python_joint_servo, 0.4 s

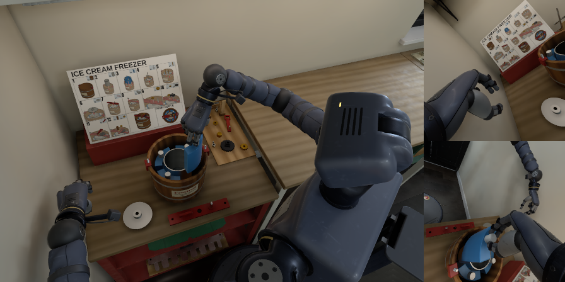R joints 67 30 -49 100 96 -89 -42, 482 -48 339, 9 5 -99, -25 97 2, 14, tips 14 32 124, 24 61 126, 5 60 125, -10 43 56, -22 42 51. L joints 81 75 -86 103 92 -29 -7, 590 314 296, 29 -18 -94, -80 49 -34, 32, tips 14 -24 124, 24 -70 125, 6 -71 125, -10 -40 66, -21 -39 60. Torso joints 723. Base. Camera 105 395 1063, 36 -51 -78, -77 -64 6
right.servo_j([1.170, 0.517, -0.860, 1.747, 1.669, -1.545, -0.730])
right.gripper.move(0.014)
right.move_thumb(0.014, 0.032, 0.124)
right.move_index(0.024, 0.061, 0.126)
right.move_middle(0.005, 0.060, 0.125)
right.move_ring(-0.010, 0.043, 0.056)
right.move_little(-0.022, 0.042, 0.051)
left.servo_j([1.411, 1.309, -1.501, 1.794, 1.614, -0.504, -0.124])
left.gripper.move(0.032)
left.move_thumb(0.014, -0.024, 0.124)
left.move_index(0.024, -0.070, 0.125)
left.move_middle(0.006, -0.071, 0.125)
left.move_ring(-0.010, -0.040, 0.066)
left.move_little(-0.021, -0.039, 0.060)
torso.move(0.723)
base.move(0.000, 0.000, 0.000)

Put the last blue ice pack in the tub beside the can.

right.servo_j([1.096, 0.528, -0.887, 1.751, 1.624, -1.501, -0.766])
right.gripper.move(0.000)
right.move_thumb(0.014, 0.047, 0.119)
right.move_index(0.022, 0.052, 0.123)
right.move_middle(0.005, 0.054, 0.122)
right.move_ring(-0.010, 0.043, 0.055)
right.move_little(-0.021, 0.042, 0.051)
left.servo_j([1.411, 1.310, -1.501, 1.795, 1.613, -0.504, -0.124])
left.move_thumb(0.015, -0.024, 0.124)
left.move_index(0.024, -0.071, 0.125)
left.move_little(-0.022, -0.039, 0.059)
